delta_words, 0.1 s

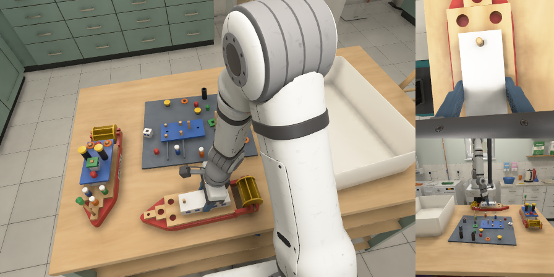R -43 733 334, -29 96 -6, -20 0 98, 56. Base. Camera 796, -4 79 61, 100 5 0

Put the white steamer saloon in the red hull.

R down 1 close 13 B500500500
